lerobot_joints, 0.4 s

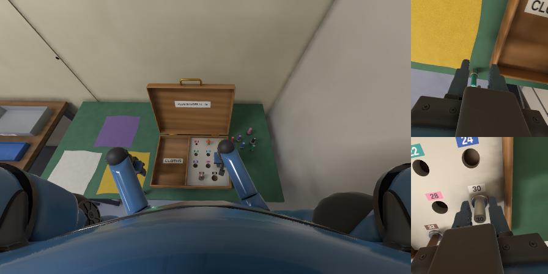R joints -22 -4 103 0 -99 22, 384 -91 53, 0 0 -100, 0 -100 0, 31. L joints 27 -13 123 0 -110 -28, 315 336 117, 0 -1 -100, -1 -100 1, 35. Torso joints 815. Base. Head 0 60. Camera 97 0 874, 50 0 -87, 0 -100 0
{"right_j1.pos": -22.2, "right_j2.pos": -4.5, "right_j3.pos": 103.3, "right_j4.pos": 0.0, "right_j5.pos": -98.8, "right_j6.pos": 22.2, "right_grip.pos": 33, "left_j1.pos": 27.4, "left_j2.pos": -13.3, "left_j3.pos": 123.1, "left_j4.pos": 0.3, "left_j5.pos": -110.0, "left_j6.pos": -27.6, "left_grip.pos": 37, "t1.pos": 815.2, "forward.pos": 0.0, "left.pos": 0.0, "turn_left.pos": 0.0, "pan.pos": 0.0, "tilt.pos": 60.3}

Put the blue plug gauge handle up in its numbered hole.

{"right_j1.pos": -22.1, "right_j2.pos": -3.9, "right_j3.pos": 108.2, "right_j4.pos": 0.0, "right_j5.pos": -104.2, "right_j6.pos": 22.2, "right_grip.pos": 33, "left_j1.pos": 27.4, "left_j2.pos": -13.3, "left_j3.pos": 123.1, "left_j4.pos": 0.3, "left_j5.pos": -110.0, "left_j6.pos": -27.6, "left_grip.pos": 37, "t1.pos": 815.2, "forward.pos": -0.2, "left.pos": 0.1, "turn_left.pos": 0.0, "pan.pos": 0.0, "tilt.pos": 60.2}
